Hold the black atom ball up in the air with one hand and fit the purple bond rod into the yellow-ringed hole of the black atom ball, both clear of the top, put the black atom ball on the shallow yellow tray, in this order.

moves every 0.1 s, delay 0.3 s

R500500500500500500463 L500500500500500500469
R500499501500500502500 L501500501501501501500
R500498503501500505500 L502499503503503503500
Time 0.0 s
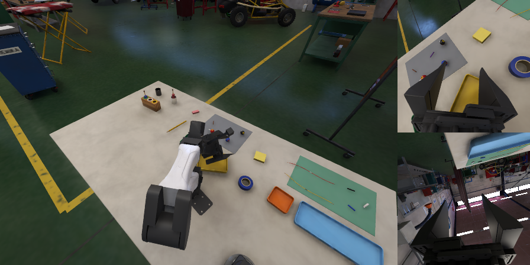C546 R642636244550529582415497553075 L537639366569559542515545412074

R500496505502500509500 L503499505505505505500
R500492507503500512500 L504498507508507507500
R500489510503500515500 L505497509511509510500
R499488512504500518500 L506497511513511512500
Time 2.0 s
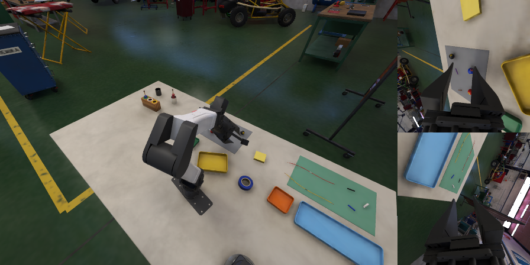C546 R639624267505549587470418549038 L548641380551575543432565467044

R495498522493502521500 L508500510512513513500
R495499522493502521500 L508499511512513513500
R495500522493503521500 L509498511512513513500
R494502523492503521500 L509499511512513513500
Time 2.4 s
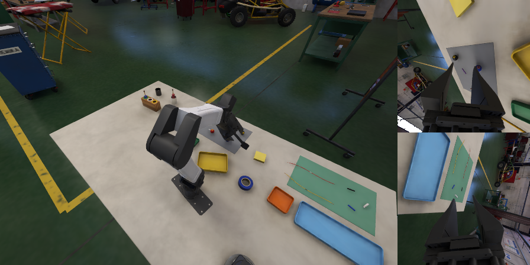C546 R637623275493555584494416554038 L550642383545576546418556488044

R492502523490503520500 L509499511512513513500
R490503523489503519500 L509500512512513513500
R490503523489503518500 L509499512513513513500
R489504523488504519500 L510499512513513513500
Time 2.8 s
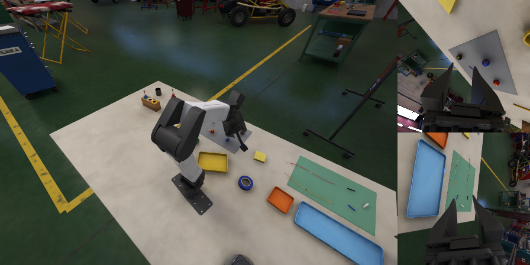C546 R634623283480559579517423562038 L553643387540577550409541509044

R488505523487504518500 L510498512513513512500
R487506523487504518500 L510498513513513512500
R485507522486504517500 L510500513512512511500
R484508521485504516500 L511503513512512511500
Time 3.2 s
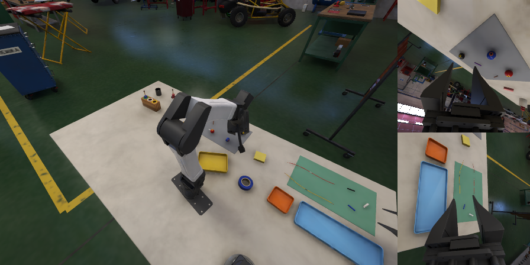C546 R630624292469563571537439570038 L555644390536576555407523529044

R482509521484504516500 L510509513510510510500
R481509521484504515500 L508515511507508508500
R481509519484504514500 L505518510504504505500
R483508517485504512500 L503517509
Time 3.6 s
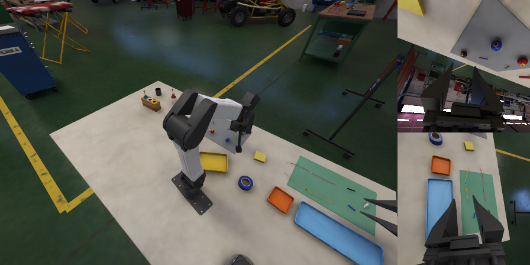C546 R624626299458567562551461577038 L557646394533573559410505544044

R487507513488503509500 L500514506
R491506510492502507500
R495504506495501505500
hold
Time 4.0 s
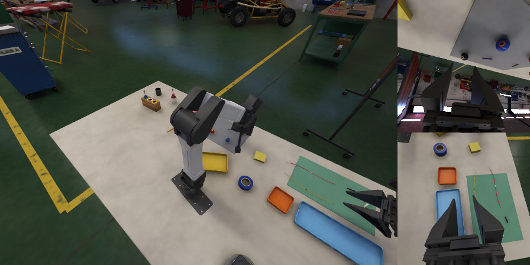C546 R617629305450569552559483579038 L559650397533572561412500547044

hold
R499500502 L498506500
L500505504
L503505509500500500500
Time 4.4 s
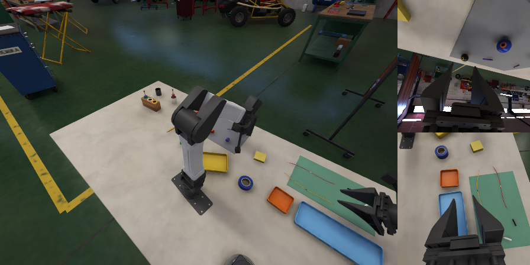C546 R616630306448569550560488579038 L559650397533572561412500547044

L506506515
L509507520501501498500
L511508522
L511509522
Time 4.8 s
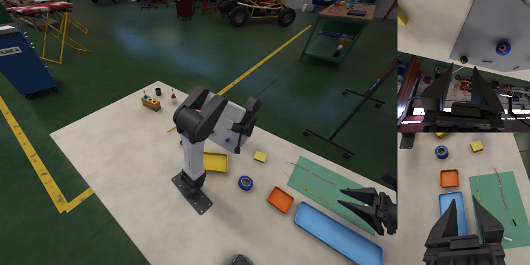C546 R616630306448569550560488579038 L559653399532573560412500547044

L509508518
L506506514
L504503509
hold
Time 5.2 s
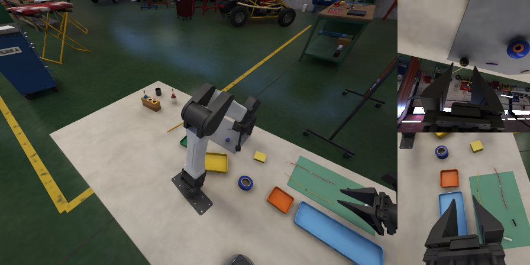C546 R616630306448569550560488579038 L562657405533572560412501548044

hold
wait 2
L502501506501500500500
L503503507
L503504509
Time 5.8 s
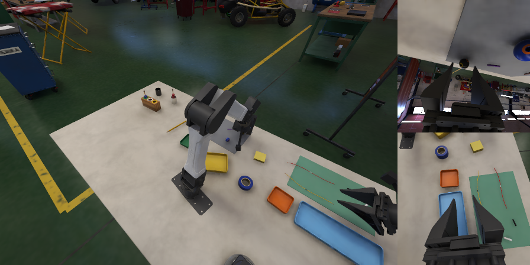C546 R616630306448569550560488579038 L563658406533572560412501548044

L503505510502500500500
L503504510
L503503509
L502501508
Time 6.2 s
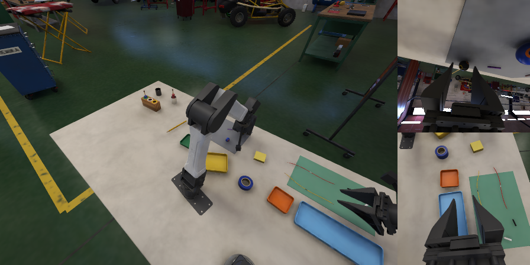C546 R616630306448569550560488579038 L563660407533573560412500548044

hold
hold
L502499505502499499460
L502499505502500499460
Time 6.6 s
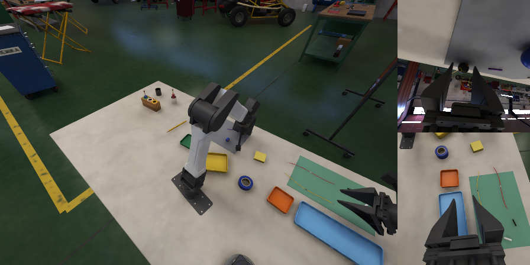C546 R616630306448569550560488579038 L563661408533572561412500548044

L501499505501500500460
L500501503500500501478
hold
hold
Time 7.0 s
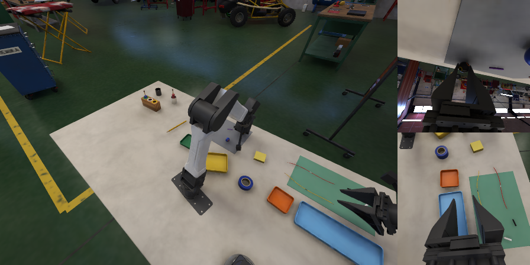C546 R616630306448569550560488579038 L564660409533571562412500548022

L501492503501500499500
L502483502
L505476495499501497500
L508470488497502495500
L511468481494502492500
L514471473491503490500
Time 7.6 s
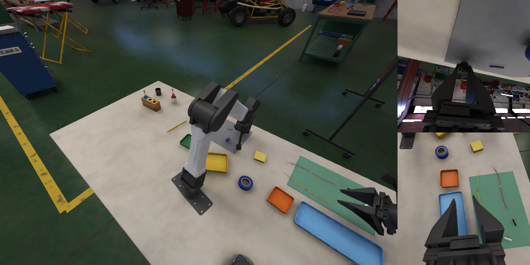C546 R616630306448569550560488579038 L564657408534572560412501548022

L515480463487504489500
L514488457485505488500
L514491455484505488500
L513492455483505488500
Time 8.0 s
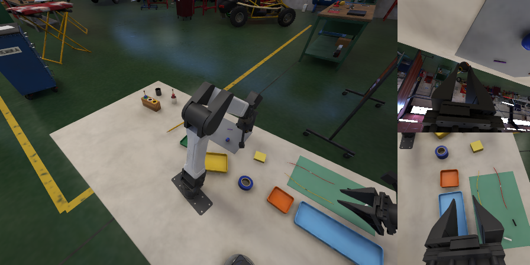C546 R616630306448569550560488579038 L568650399542575551415515550022

L514492455483505488500
L514491455483505487500
L513491454484505487500
L513491455484505487500
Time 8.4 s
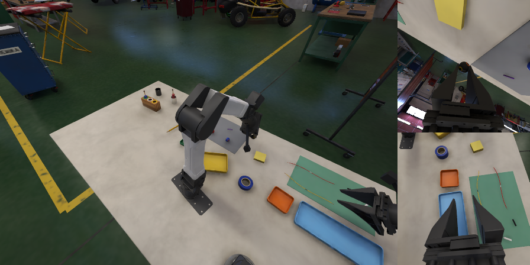C546 R616630306448569550560488579038 L574647382559575530423541549022

L515490455484505487500
R499500502 L516490456484505487500
R497500504499499502500 L516489456484505486500
R495499507499498504500 L515490456484505486500
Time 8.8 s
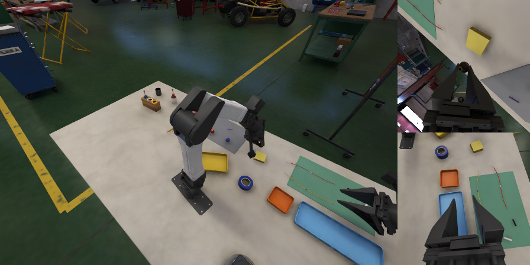C546 R616630306448569550560488579038 L579644366571570511433561542022

R492499510498496507500 L514489455483506486500
R489500513497495510500 L514490455483506487500
R485500516496494512500 L513492454483505488500
R483501518495493514500 L513495454483505488500
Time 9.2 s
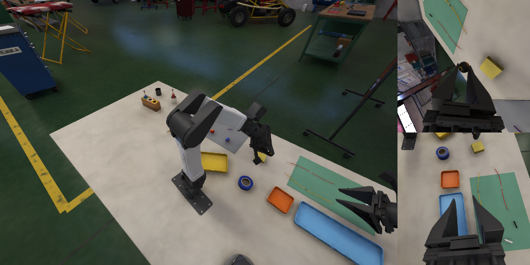C546 R615630308445568548559491581038 L584642353580559496445577533022

R481501519495494514500 L513494455483505488500
R480503519495495513500 L514493458483505488500
R479506516496497510500 L512495461484505489500
R480508513497498507500 L508498465486505492500
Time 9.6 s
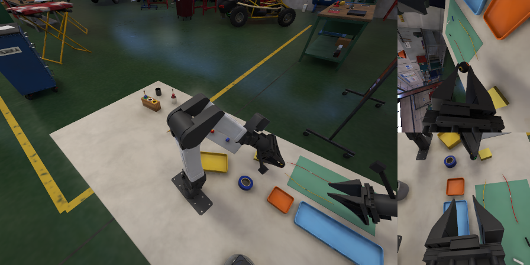C546 R608630314430560538552507585038 L590639335589541479462591516022

R484504510499499503500 L505499473490503494500
R487501507501499502500 L503499481493502496500
L501501490
R495500501
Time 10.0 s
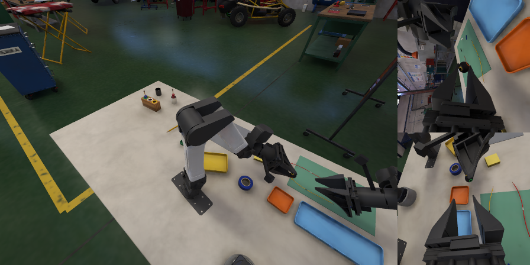C546 R602632319426557535549511586038 L594637324591527470472596503022

hold
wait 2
R495503503
R491507506499500502500
R487510509
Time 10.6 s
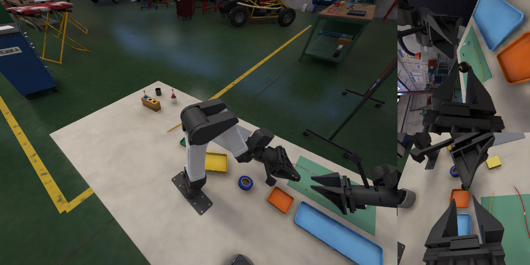C546 R601632319425557535549511586038 L594636323592525469474597502022

R484511511
R483513512
R484513511498500502500
R487512508498500501500
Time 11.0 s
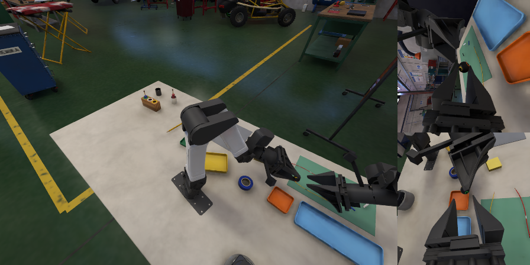C546 R598634322426557535549511587038 L594636323592525469474597502022

R491509505
hold
hold
hold
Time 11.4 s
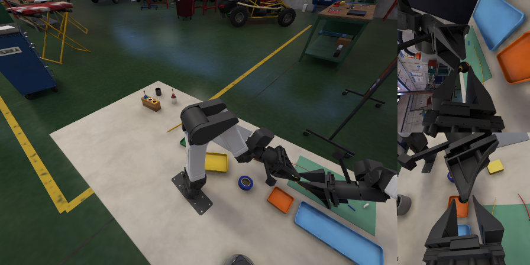C546 R593636325425557535549511586038 L594636323592525469474597502022

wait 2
R499502501500500501500 L501497500500500498500
R500498502502500501500 L503492501502500495500
R499497503503500501500 L504490501502500494500
R498497502 L503490501502500494500
L502493500
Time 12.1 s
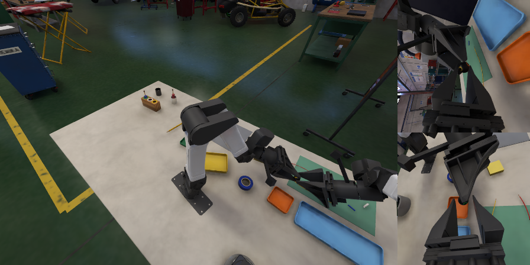C546 R593636326425556536549510586038 L595635324592523469476597502022

R499498500501500502500
L501498500
hold
hold
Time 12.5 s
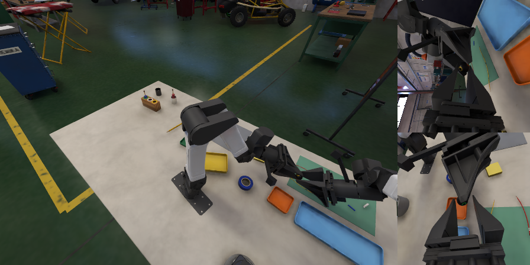C546 R594635326426556537549509587038 L595633324593520470480598504022

R499499500500500501462
hold
hold
hold
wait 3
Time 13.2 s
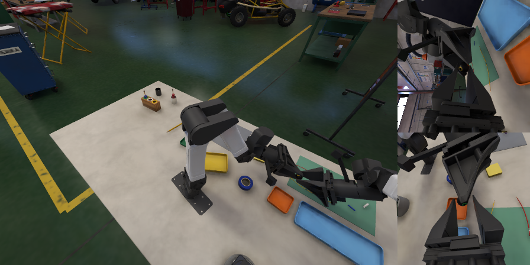C546 R593635326425555537549509587027 L595633324593520470480598504022

hold
L500498499500500499515
hold
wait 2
L498498501
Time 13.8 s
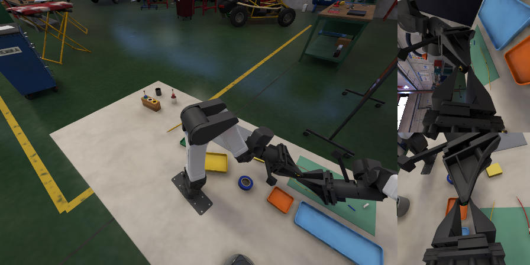C546 R593635326425555536549509587022 L595633324593520470480598504037

L493497505
L487496508501500499500
L481495514502501499500
L478495520505503500483
L477495526508505501500
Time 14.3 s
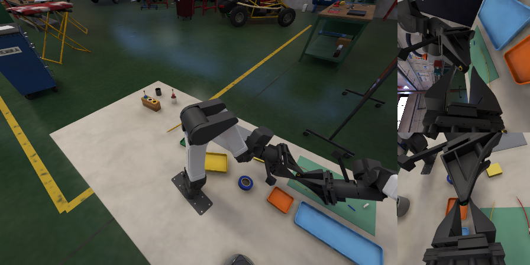C546 R593635326425555537549509587022 L594633326593520470481598504037

R499499501505497499500 L479498530511507503500
R499499501513491495500 L482501533513509504500
R499499501523483490500 L484504534515511504500
R499499502531477486500 L484504535516512504500
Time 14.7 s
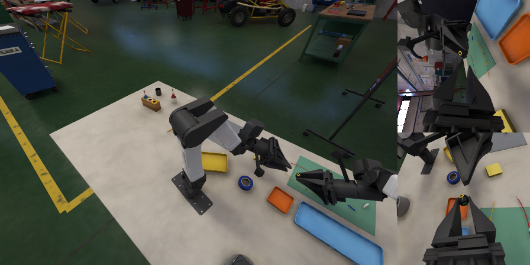C546 R593635326425555537548508587022 L586633334591525468478597514020

R500500502536474483500 L484505536516512505500
R500500501538473482500 L483507536516512506500
R499501501538472482500 L482508536516512506500
R498501501538471482500 L482507536516512506500
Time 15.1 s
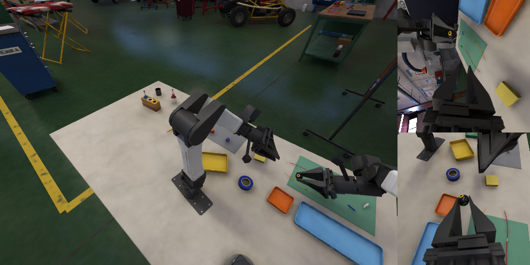C546 R593635326425555537522468592022 L579635347584538462476590537020

R498502501537471482500 L482506536516512506500
R498501501538471482500 L482506537516513506500
R499501501538471482500 L482507536516512506500
R499501501538471481500 L482508537516512506500
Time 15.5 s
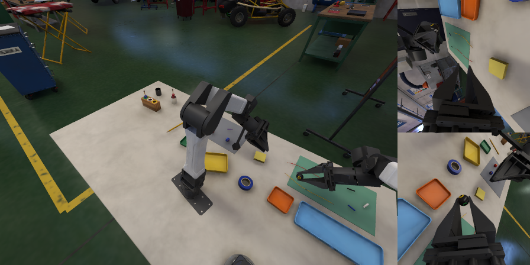C546 R593635326425555538479427565022 L573637360574553459477578558020

R498502501537472482500 L482508536516512506500
R498503500537472482500 L482508536516512506500
R498501500538471481500 L481508537516512507500
R499496500539472481500 L481508537516512507500
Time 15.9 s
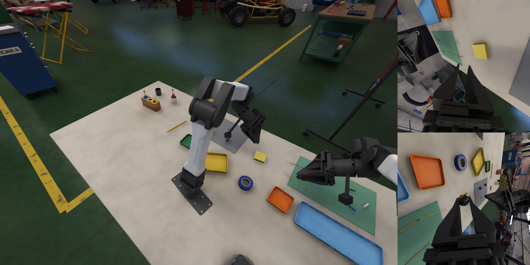C546 R593635326425555537445417511022 L567640373564566460484563576020

R499491500540472480500 L481508538516512506500
R499490499541472480500 L481508538517512506500
R498492499541471480500 L481509537517512506500
R499496499540472480500 L481509536516512506500
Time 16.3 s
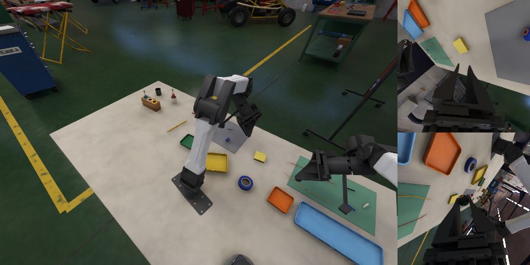C546 R593637326424554536435440453022 L560642385553578466493544590020

R499497500537474481500 L481509537516512506500
R499497500531478484500 L482508539517512506500
R499496500522485489500 L483510537516512506500
R500497500513491493500 L482514534515511506500
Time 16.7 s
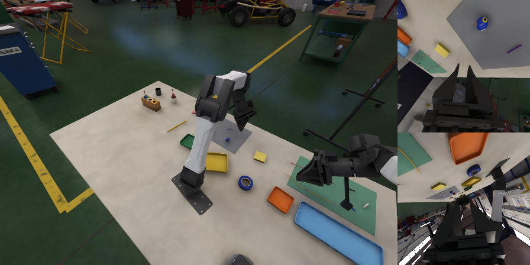C546 R593636326424554536454495412022 L553645400542588478507521598020

L484517528512509506500
R499496500503499498500 L487520523510507505500
L490523515506506504500
R499496499 L492523508
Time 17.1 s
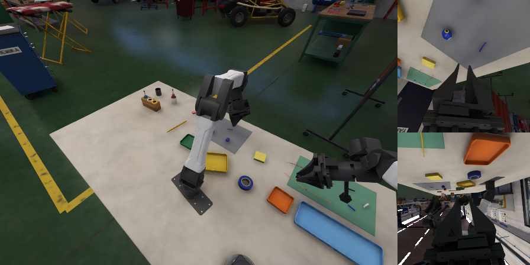C546 R593636327424554536463510408022 L547648412534594491519503598020

L495518504
L496512502500500501500
hold
hold
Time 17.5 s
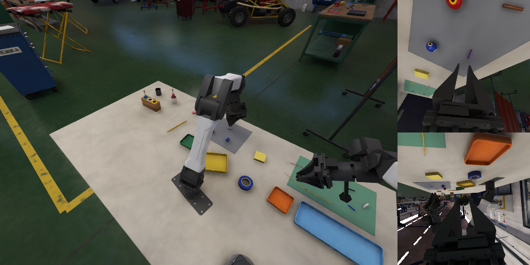C546 R593636327424554536463511408022 L546653414531595493523500597020

hold
L497505504500500500496
L497505507501501500500
L498508509501501499500
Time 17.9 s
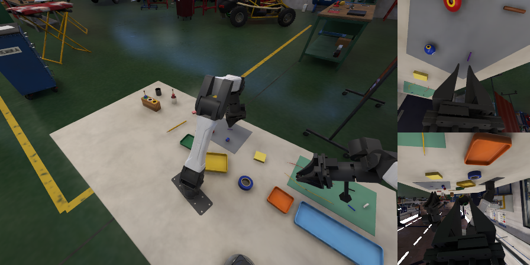C546 R593636327424554536463511408022 L546654414532595493523500597020

L499512510500501499500
L500515508499501499500
L502516505
L506513501499501500500
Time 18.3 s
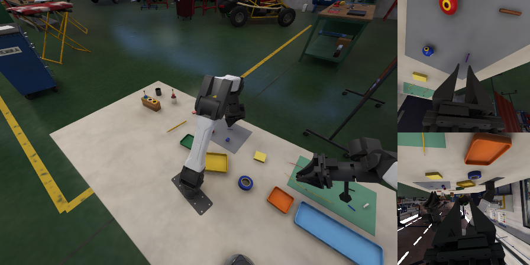C546 R593636327424554536463511408022 L545656416532595493524499597020

L507512498
L505510496
hold
hold
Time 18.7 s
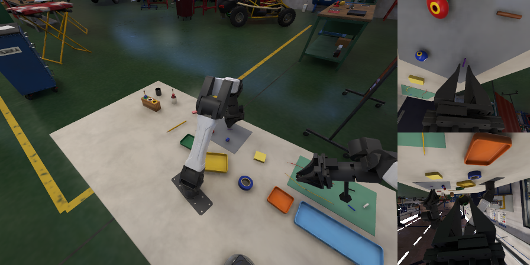C546 R593636327424554536463511408022 L546659417532594492524500597016

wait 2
L504507498
L507508498
L508511498
L508512498499501501500
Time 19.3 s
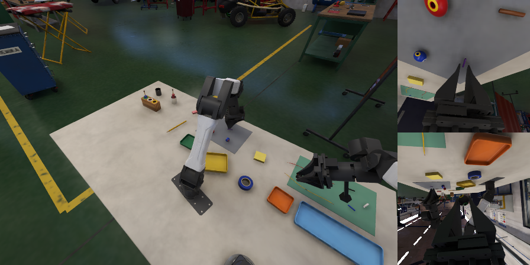C546 R593636327424554536463511408022 L547660416532594492525500597016

L507514498
L506515497
L505515497
L504514497499500502500
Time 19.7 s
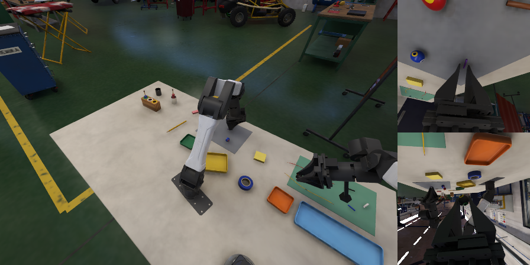C546 R593636327424554536463511408022 L549663416531595491526500597016

L504515497
hold
hold
L504514497498500500497
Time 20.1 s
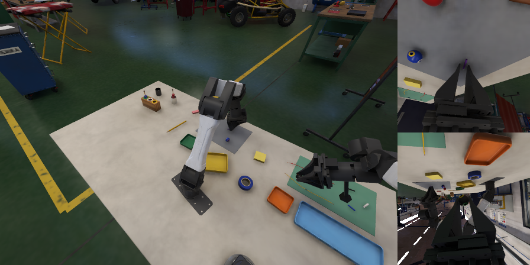C545 R587629326424554537463511408022 L544656416530595492526500597016

hold
hold
L504515496498501500497
hold
L503515495497501501497
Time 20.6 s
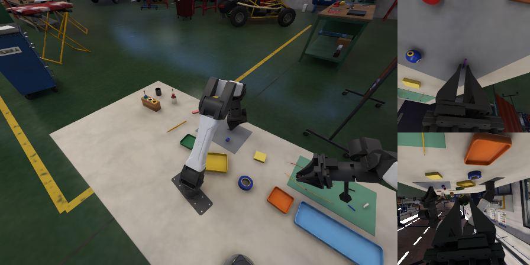C546 R593636327424554536463511408022 L550663416530595493525499597013

hold
L502514493497501501497
hold
hold
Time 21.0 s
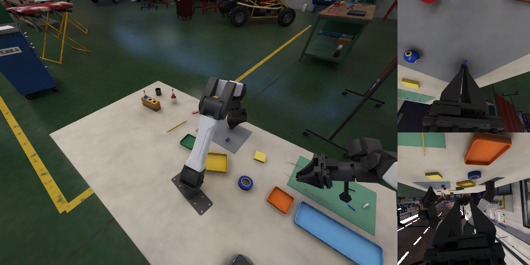C546 R593636327424554536463511408022 L550663417531595494525498597004

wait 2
R498498500502500498500 L503499496499501500500
R497499501503500496500 L504484498500500499500
R495499502507500493500 L506473495499499499500
R494496504510500491500 L510465492499498498500
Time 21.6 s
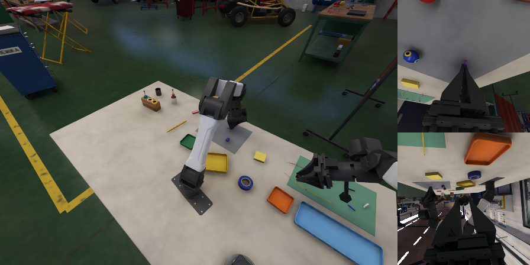C545 R587629326425554537463511408022 L544656417531595494525498597003

R494494505513500488500 L515462486497496496500
R494493507515500486500 L518462478494493496500
R493494507517499485500 L521466469491491496500
R493494507518499485500 L522471461488489496500
